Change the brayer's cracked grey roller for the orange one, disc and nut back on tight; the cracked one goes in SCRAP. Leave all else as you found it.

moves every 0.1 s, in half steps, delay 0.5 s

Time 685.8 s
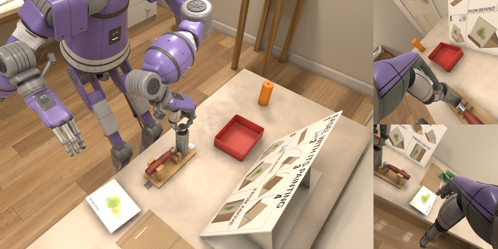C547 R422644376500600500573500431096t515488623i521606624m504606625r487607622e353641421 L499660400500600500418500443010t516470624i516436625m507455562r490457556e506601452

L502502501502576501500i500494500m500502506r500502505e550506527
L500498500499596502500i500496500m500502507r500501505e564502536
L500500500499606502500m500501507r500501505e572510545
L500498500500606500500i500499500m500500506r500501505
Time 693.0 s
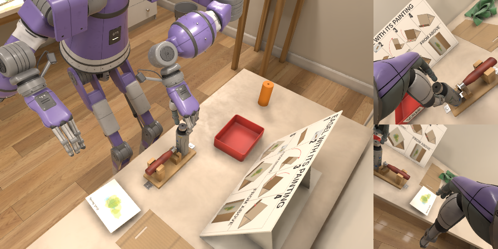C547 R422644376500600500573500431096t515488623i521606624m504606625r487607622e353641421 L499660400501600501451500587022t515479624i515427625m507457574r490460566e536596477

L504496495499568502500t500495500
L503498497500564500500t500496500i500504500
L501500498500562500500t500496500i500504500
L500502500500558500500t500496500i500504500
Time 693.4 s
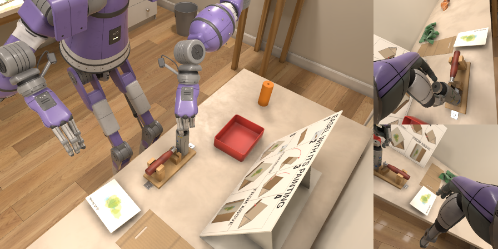C547 R422644376500600500573500431096t515488623i521606624m504606625r487607622e353641421 L499661400501600501511499599022t515479624i515427625m507457574r490460566e540593485

L500500500499542502500t500496500i500504500
L498500499499524502500t500501500i500504500
L500500500500510500500t500501500i500504500
Lt500496499i500503499
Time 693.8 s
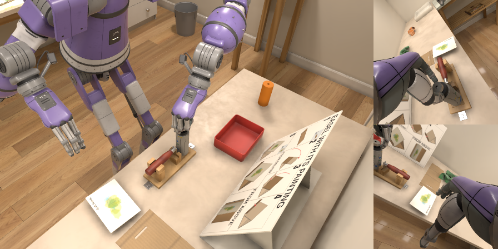C547 R422644376500600500573500431096t515488623i521606624m504606625r487607622e353641421 L499660400501600500557499582014t515473624i515432625m507457574r490460566e541592485

Lt501489497i501506498m500500498r500500498
L500500500t501485496i502511496m500500497r500500497
Li502512496
L500500500500494500500m500500497r500500497
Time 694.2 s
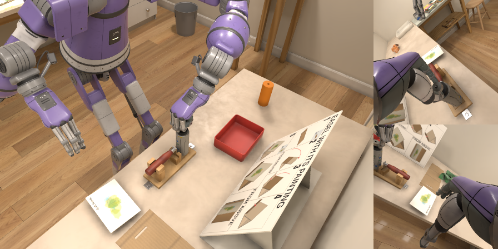C547 R423644376500600500573500431096t515488623i521606624m504606625r487607622e353641421 L499660400500600499577501564011t515472625i515435626m507457574r490460566e539599483

L500500500500480500500m500500497r500500497
L500500500500464500500m500500497e508466509
L500500500501450498500m500500497r500500497
L500500500501440498500
L499500502500434500500i501511497m500500497r500499497e500456503
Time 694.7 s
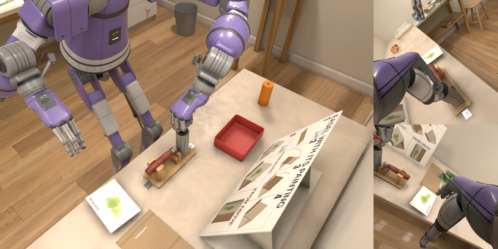C547 R423644376500600500573500431096t515488623i521606624m504606625r487607622e353641421 L499660400500600500577500564009t516470624i516436625m507457572r490460563e539599483

L499500502499434502500e503502505
L500500500499430502500t503487497m500500497e505540507
L501500498500424500500r500499499
L501500498500412500500
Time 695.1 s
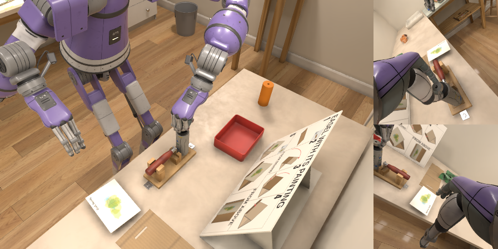C547 R423644376500600500573500431096t515488623i521606624m504606625r487607622e353641421 L499660400500600500560499580009t514470624i516436625m507457568r490460560e540593484

L500500497500402500500m500499499r500499499
L500500497498394499500
L500500497498394499500e450518432
L500500500501396498500
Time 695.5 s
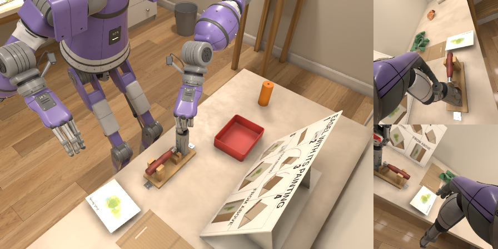C547 R422644376500600500573500431096t515488623i521606624m504606625r487607622e353641421 L499660400500600501516499599009t514470624i515436625m507457565r490459557e541592486

L500500500501394498500e435508429
L500500500501396498500
L500500500501396498500e429520442
L499500502503396500500
